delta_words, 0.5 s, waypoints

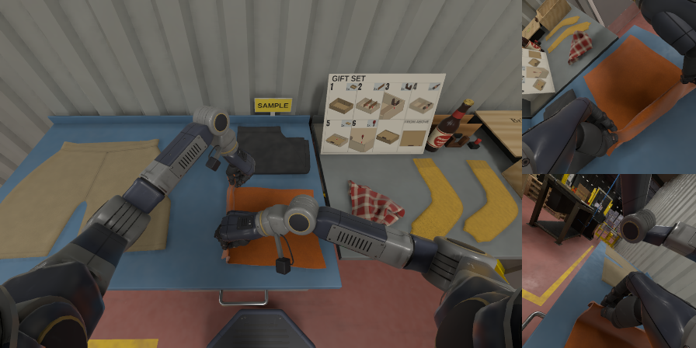R -88 590 212, -33 94 0, -94 -33 5, 0, tips 15 39 125, 22 51 126, 4 52 126, -12 47 122, -27 49 109. L -80 590 415, -32 95 0, -95 -32 5, 0, tips 17 -38 124, 22 -53 126, 4 -48 125, -12 -47 122, -27 -49 109. Base. Head 0 53. Camera 1507, 0 80 60, 100 0 0

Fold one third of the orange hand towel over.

R right 54 down 15 near 2 tipleft 10t506542475i497475487m501487493r500501500l500500500 L right 51 down 15 near 2 tipleft 9t504460477i497525488m502512493l500500500 B500500500 E500500
